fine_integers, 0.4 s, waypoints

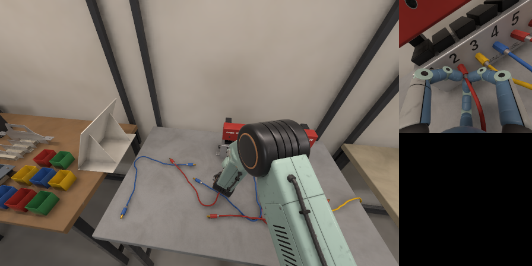R 625 118 918, 90 -23 -37, -44 -49 -75, 7, tips 0 -14 130, 9 8 133, -6 7 132. Base. Camera 52 222 1566, 75 11 -66, 14 -99 0
62534,11781,91830,-19212,13123,-14842,717,0,-1430,13032,861,777,13269,-589,663,13225,0,0,0

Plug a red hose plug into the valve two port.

62779,11708,91731,-19226,13162,-14826,0,0,-843,12638,-244,-164,12206,309,-178,12167,0,0,0
